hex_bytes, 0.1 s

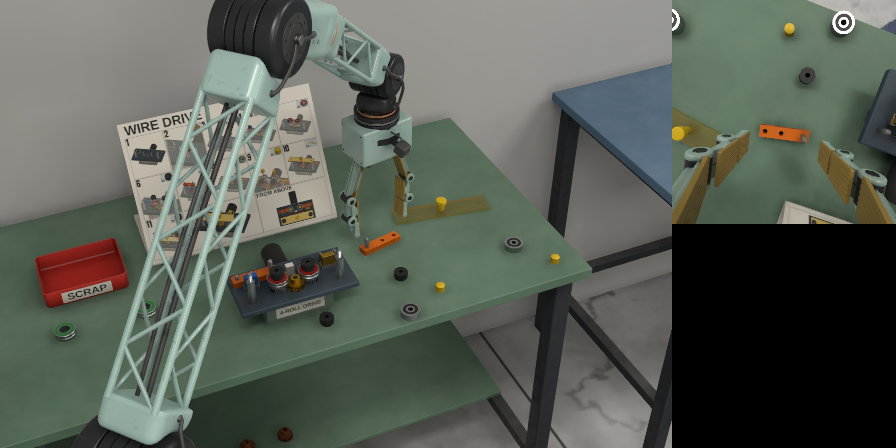R 43 1224 1602, 0 100 -1, -84 -1 -55, 108. Base. Camera 1298, -2 61 79, 100 4 0

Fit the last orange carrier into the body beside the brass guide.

800800800800800800631800800800
